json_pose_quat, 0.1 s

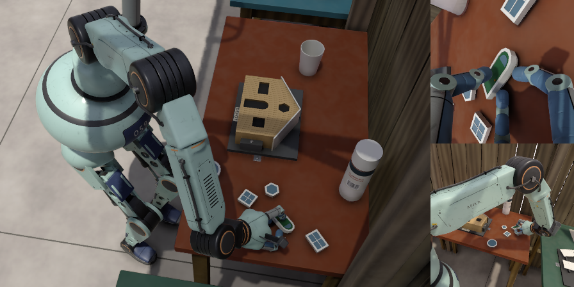R 533 -109 828, 31 70 -64, -26 -59 -76, 31, tips 0 -23 146, 20 12 146, -20 12 147. Base. Camera 671 -666 1968, -28 50 -82, 87 49 0
{"arm": {"position": [0.533, -0.109, 0.828], "rotation": [0.412, -0.887, 0.189, -0.088], "gripper": 0.031, "thumb": [0.000, -0.023, 0.146], "index": [0.020, 0.012, 0.146], "middle": [-0.020, 0.012, 0.147]}, "base": [0.000, 0.000, 0.000]}

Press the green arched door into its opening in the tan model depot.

{"arm": {"position": [0.530, -0.117, 0.830], "gripper": 0.039, "thumb": [0.000, -0.030, 0.146], "index": [0.026, 0.015, 0.146], "middle": [-0.026, 0.015, 0.147]}}
